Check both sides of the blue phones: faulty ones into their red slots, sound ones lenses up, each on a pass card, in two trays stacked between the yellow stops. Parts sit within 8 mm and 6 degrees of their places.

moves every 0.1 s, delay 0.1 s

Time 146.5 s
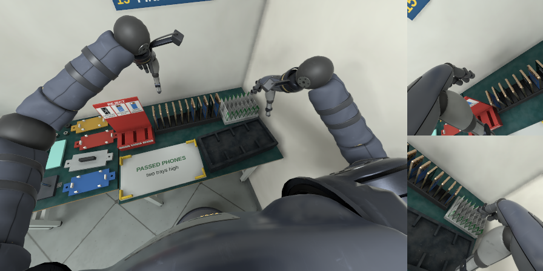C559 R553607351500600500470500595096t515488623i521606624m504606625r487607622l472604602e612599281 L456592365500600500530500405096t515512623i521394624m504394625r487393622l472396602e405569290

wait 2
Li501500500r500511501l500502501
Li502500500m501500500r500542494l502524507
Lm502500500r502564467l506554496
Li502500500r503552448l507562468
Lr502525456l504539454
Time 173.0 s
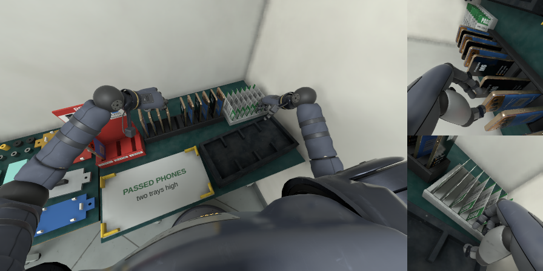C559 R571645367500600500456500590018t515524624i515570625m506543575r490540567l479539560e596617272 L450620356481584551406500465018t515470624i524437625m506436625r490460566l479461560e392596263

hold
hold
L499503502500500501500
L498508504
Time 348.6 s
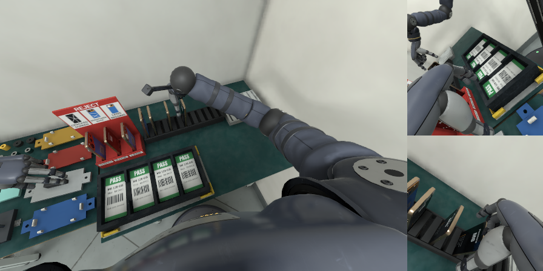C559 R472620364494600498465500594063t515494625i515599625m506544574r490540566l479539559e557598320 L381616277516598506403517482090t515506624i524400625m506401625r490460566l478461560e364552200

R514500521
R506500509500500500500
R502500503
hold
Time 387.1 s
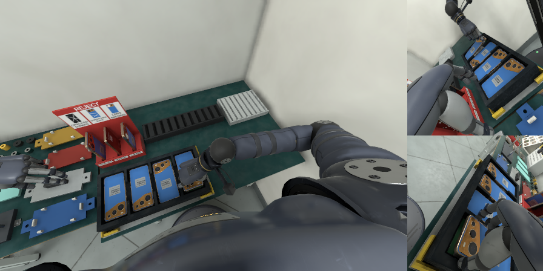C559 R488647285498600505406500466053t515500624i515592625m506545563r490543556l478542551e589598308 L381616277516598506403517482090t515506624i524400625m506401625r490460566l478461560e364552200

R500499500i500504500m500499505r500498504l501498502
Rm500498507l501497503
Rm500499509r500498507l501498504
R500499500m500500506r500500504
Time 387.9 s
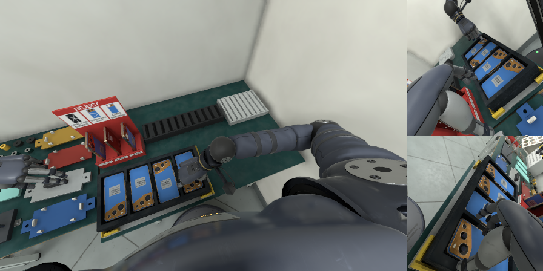C559 R488644286498600505406500466059t515497624i515597625m506544573r490541563l478540558e588598310 L381616277516598506403517482090t515506624i524400625m506401625r490460566l478461560e364552200

R480472514501505501500t500493499i500507499r500500502
R471469520502507501500i500506499l500500501
R463467526502508501500r500499501e462493522
R459467529502508501500e458490523
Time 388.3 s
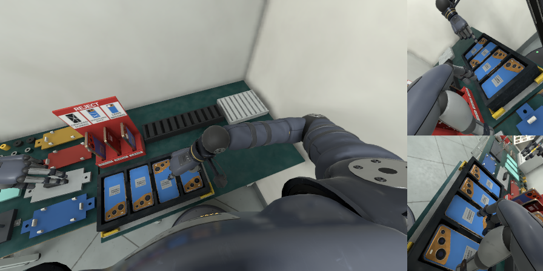C559 R478632293498600507403500474068t515490624i515603625m506543574r490541565l478539559e576596317 L381616277516598506403517482090t515506624i524400625m506401625r490460566l478461560e364552200

R461471528502506501500
R467476523501503501500
R479483515
R490491508
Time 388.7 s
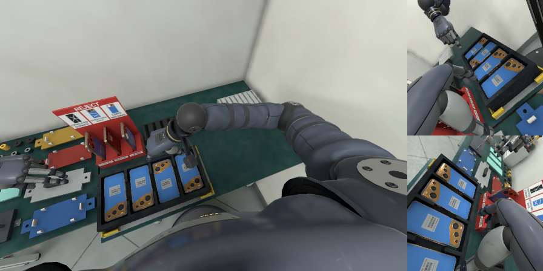C559 R463620303497600509402499481069t515490623i515604624m506543574r490540566l478539559e562592324 L381616277516598506403517482090t515506624i524400625m506401625r490460566l478461560e364552200

R497497503
hold
hold
R500500500
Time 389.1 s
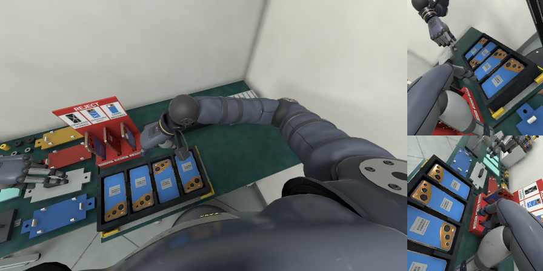C559 R461619305497600509402499481069t515490623i515604624m506543574r490540566l478539559e561591324 L381616277516598506403517482090t515506624i524400625m506401625r490460566l478461560e364552200

hold
hold
hold
hold
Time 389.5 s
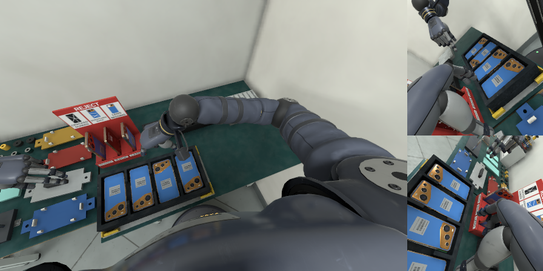C559 R461619305497600509402499481069t515490623i515604624m506543574r490540566l478539559e561591324 L381616277516598506403517482090t515506624i524400625m506401625r490460566l478461560e364552200

hold
hold
hold
hold
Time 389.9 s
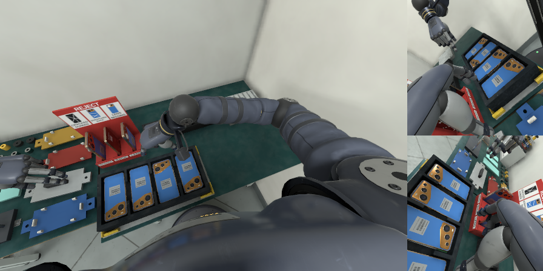C559 R461619305497600509402499481069t515490623i515604624m506543574r490540566l478539559e561591324 L381616277516598506403517482090t515506624i524400625m506401625r490460566l478461560e364552200

done
